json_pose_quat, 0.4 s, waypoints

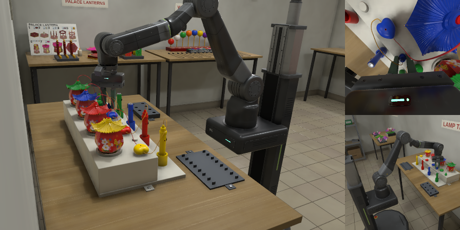R 671 -53 107, 0 0 -100, 86 -52 0, 20. Base. Camera 977 972 460, -46 -82 -34, -88 48 5
{"arm": {"position": [0.671, -0.053, 0.107], "rotation": [0.001, -0.871, -0.491, -0.001], "gripper": 0.020}, "base": [0.000, 0.000, 0.000]}

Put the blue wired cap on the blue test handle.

{"arm": {"position": [0.661, -0.046, 0.122], "rotation": [-0.010, -0.871, -0.491, 0.018], "gripper": 0.000}}
